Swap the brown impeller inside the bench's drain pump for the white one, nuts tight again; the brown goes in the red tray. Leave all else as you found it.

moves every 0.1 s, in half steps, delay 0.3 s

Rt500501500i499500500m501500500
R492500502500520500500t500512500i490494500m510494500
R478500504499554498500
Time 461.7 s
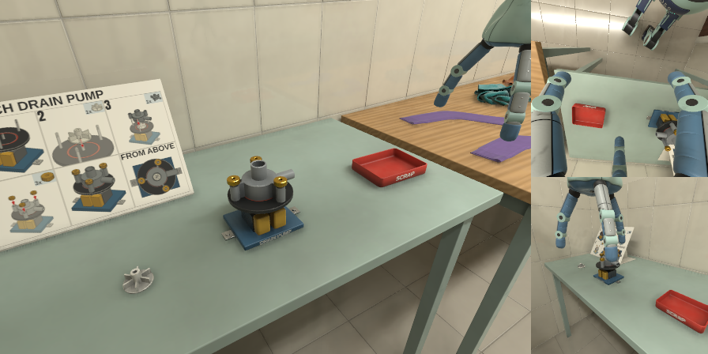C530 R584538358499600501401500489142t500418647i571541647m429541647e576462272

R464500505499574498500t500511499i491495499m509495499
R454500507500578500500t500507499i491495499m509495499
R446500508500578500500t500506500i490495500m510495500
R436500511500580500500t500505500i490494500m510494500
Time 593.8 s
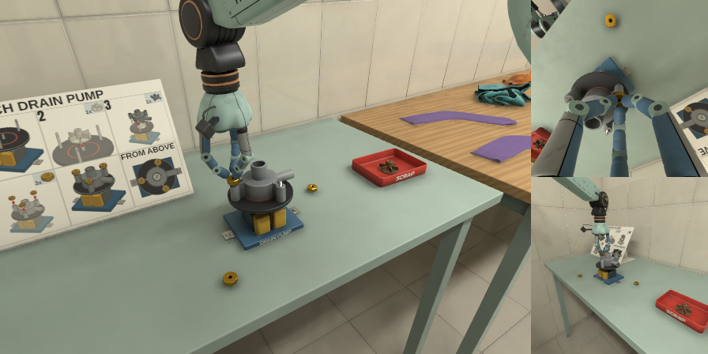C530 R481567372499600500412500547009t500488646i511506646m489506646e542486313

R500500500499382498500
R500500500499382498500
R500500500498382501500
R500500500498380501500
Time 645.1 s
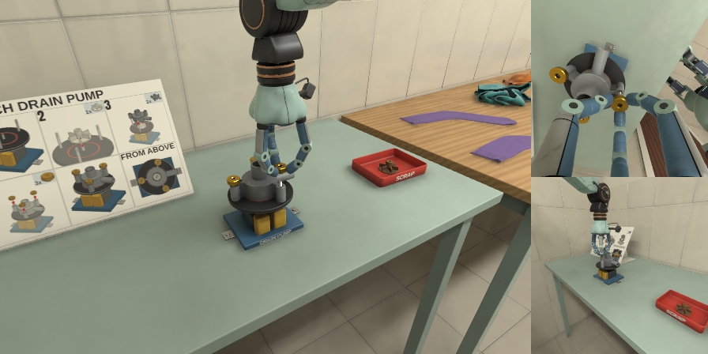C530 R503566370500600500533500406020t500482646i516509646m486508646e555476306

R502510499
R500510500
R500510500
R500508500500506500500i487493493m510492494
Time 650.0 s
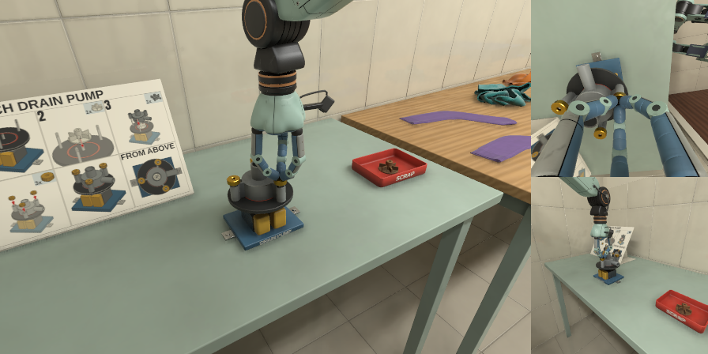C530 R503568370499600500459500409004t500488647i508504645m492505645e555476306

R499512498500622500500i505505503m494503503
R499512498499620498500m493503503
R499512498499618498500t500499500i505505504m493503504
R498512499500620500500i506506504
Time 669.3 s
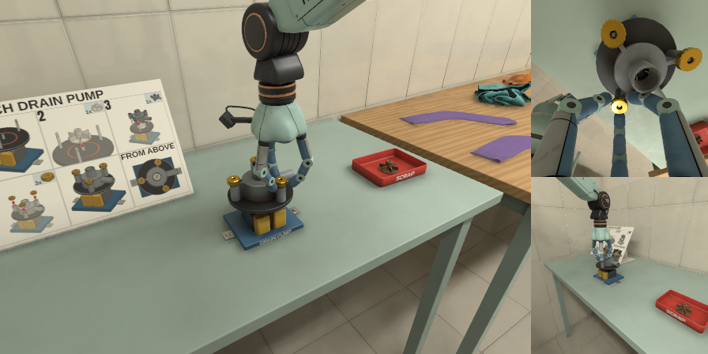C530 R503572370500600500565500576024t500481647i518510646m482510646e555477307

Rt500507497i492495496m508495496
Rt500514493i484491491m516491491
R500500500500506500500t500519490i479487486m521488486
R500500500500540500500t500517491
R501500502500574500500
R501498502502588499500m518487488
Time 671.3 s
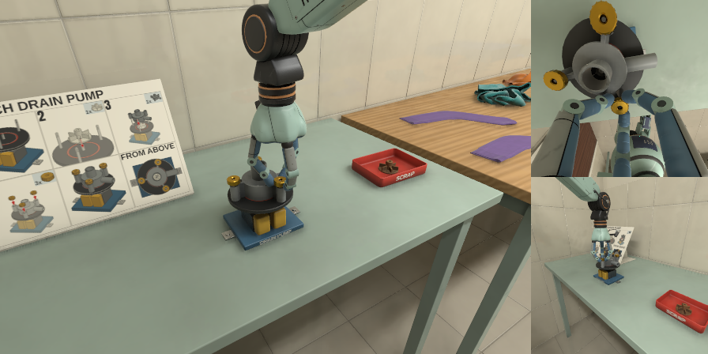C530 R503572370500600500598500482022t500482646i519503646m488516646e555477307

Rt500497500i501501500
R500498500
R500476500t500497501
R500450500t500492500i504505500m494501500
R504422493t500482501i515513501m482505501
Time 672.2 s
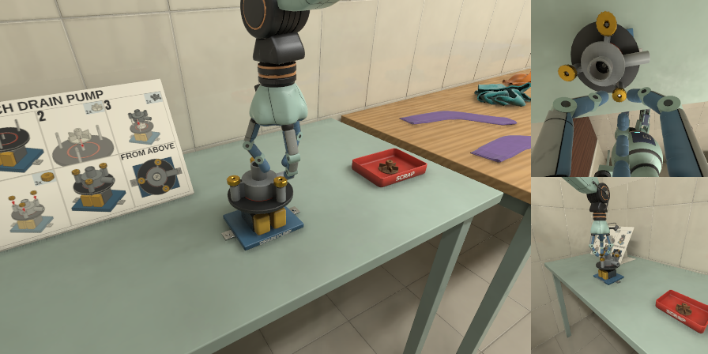C530 R504559369500600501598500482048t500466647i528512646m475519646e559473302

R547484419i501502500m498500500
R536500437
R526508455
R514506477
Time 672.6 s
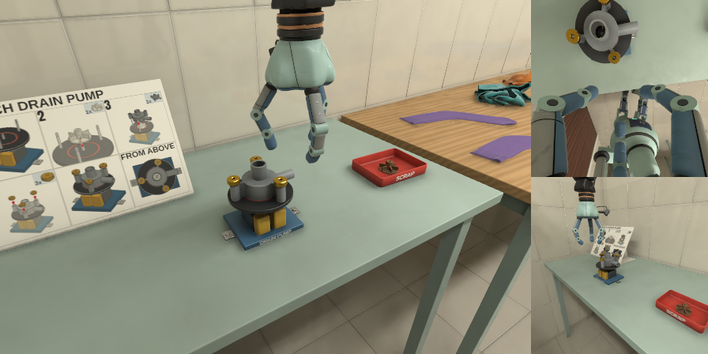C530 R514547353499600501598501482069t500457646i537521647m464522647e571465286

hold
R500502500
hold
hold
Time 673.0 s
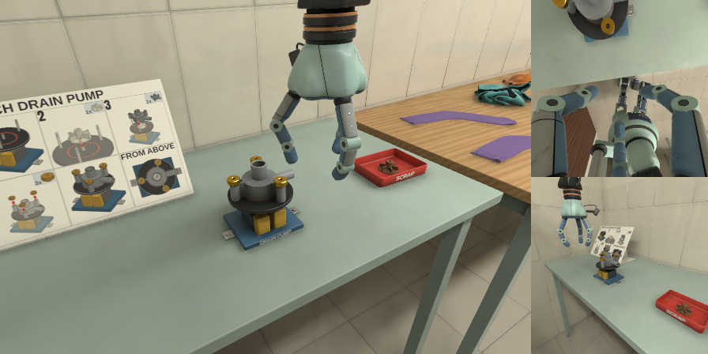C530 R518547345500600501598501482069t500457646i537521647m463521647e575464282

hold
hold
hold
hold
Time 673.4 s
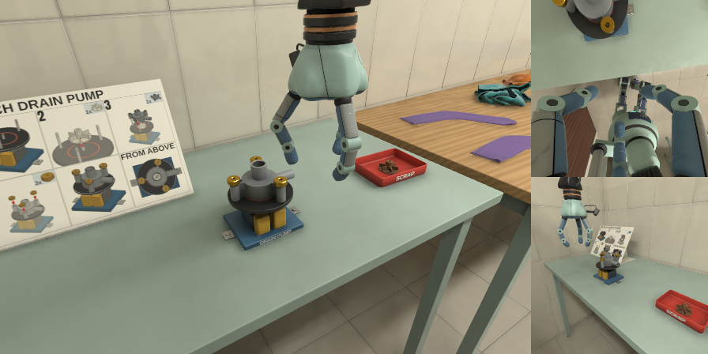C530 R518548345500600500598500482069t500457646i537521647m463521647e575464282

hold
hold
hold
hold
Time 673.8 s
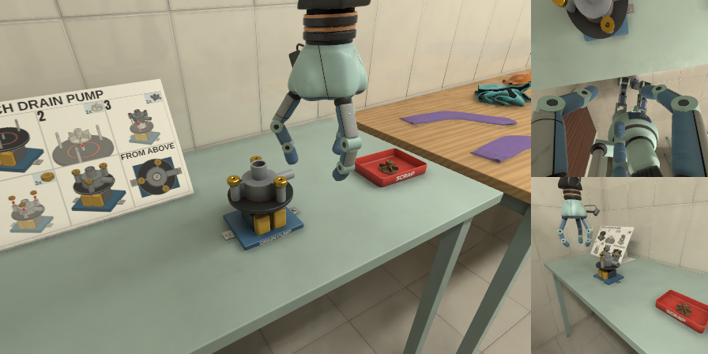C530 R518548345500600500598500482069t500457646i537521647m463521647e575464282

hold
hold
hold
hold
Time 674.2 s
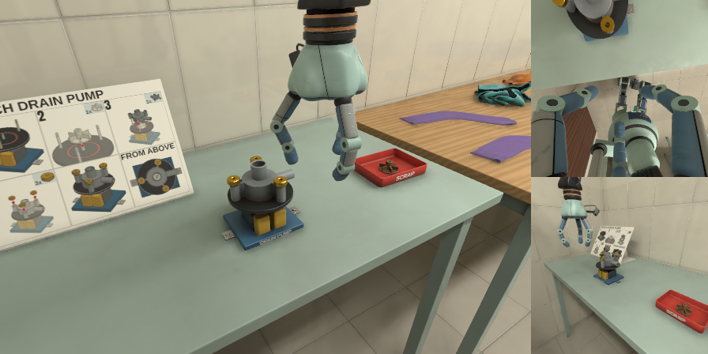C530 R518548345500600500598500482069t500457646i537521647m463521647e575464282

done
